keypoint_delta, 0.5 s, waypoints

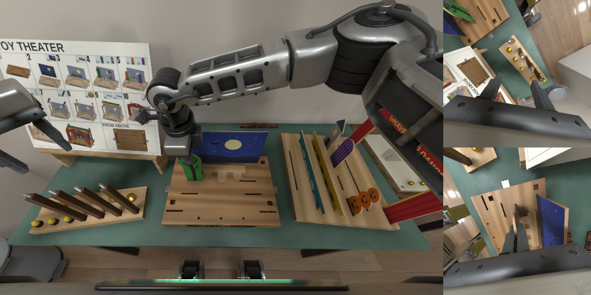R -90 372 251, 1 100 -1, 1 1 100, 3. L -330 246 175, 0 100 0, -71 0 -71, 60. Base. Head 0 52. Camera 532, 0 79 61, 100 0 0

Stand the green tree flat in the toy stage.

R500513501500500504499500495 L500500500 B500500500 E500500
